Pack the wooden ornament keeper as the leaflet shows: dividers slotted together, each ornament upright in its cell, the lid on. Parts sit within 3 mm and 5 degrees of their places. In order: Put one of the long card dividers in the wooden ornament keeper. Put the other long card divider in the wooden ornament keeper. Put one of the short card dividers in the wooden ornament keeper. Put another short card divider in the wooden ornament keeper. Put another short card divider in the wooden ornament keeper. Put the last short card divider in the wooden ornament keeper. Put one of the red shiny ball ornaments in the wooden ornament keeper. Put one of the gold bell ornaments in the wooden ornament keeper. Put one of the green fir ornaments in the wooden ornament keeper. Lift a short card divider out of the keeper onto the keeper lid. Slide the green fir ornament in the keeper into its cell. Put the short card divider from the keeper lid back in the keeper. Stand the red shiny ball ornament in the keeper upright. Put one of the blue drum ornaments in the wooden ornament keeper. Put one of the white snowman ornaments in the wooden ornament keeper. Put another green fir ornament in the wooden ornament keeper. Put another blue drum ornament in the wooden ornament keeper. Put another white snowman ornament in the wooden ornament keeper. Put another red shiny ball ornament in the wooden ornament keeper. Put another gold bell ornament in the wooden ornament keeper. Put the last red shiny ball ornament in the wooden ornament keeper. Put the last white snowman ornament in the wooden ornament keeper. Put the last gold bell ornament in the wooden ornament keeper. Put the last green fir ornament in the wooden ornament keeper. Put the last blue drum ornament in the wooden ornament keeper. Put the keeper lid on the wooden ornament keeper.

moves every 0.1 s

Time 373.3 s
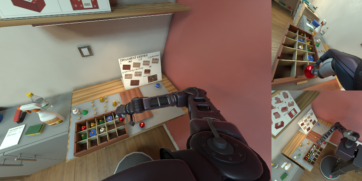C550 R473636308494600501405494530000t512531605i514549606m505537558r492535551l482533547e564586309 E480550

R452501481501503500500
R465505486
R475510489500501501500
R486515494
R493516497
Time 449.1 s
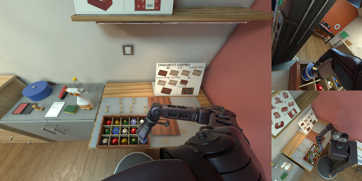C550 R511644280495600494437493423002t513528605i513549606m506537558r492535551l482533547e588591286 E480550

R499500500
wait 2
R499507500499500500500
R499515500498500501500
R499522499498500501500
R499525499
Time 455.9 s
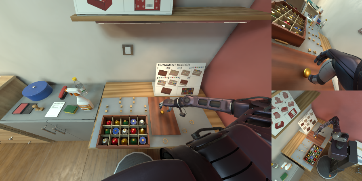C550 R553651330495600502413495550038t513514604i520565605m505564605r492534556l482533550e604565278 E480550

hold
hold
hold
hold
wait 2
R499507500
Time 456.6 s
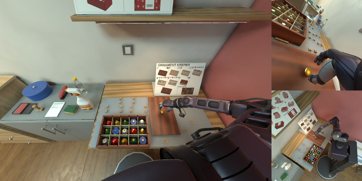C550 R553652330496600502413495549038t513514604i520565605m505564605r492534556l482533550e604566278 E480550

R499513500501500500500
R498516500
R499515500
R499514500
R499513500
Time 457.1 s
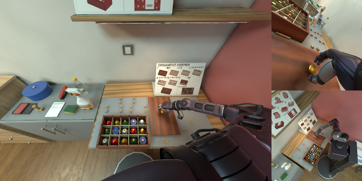C550 R553660330495600503413495549038t513514604i520565605m505564605r492534556l482533550e603573277 E480550

R498511500
R499510499e497508501
R499506499
hold
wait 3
Rt500505500i500495500m500496500
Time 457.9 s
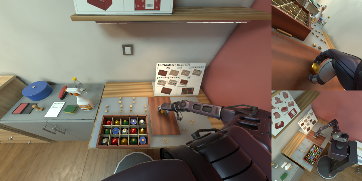C550 R553663330496600503413495549038t513514604i520565605m505564605r492534556l482533550e601576277 E480550

hold
Rt500505500i500495500m500496500
Rt500504500i500495500m500496500
Rt500503500i500495500m500496500
Rt500503500i500500499m500501500
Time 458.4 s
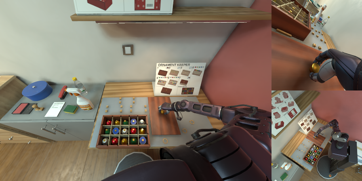C550 R553663330496600503413495549026t513520604i520558606m505559605r492534556l482533550e602576277 E480550

Rt500499500i500498500m501500500
Rt500506499i499495499m500496499r500500499
Rt501512497i499491498m500493498r500500497l501500498
Rt501517495i499489497m499491497
Rr500500497
Rm500491497l501500498
Rr500500498
Rt501512497i498491498m500492498r500500498l500500498
Rt500510497i498492498m500494498r500500498l500500498
Rr500500498
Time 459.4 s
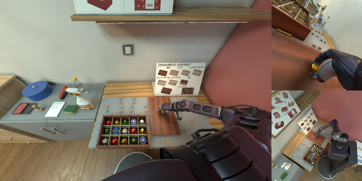C550 R553663330496600503413495549024t513522604i520558605m505558605r492533550l482533545e602576277 E480550

R499499500r500500498l500501498
R499497500r500501498
R499495500
R499493500t500513497m500494498l500501499
R499488500t501515496i499492498m500493498r500501499
R498481499t502517496i499491498m499492498
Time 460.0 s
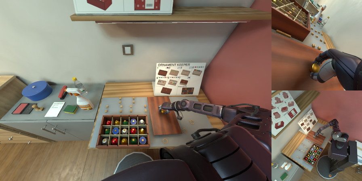C550 R553661330496600503413495549024t512521604i520557605m506558605r492534548l482534543e602574277 E480550

R496469498m499492497
R494458497r499501499
R488456495500498500500
R480463491500495500500
R473474487500488501500
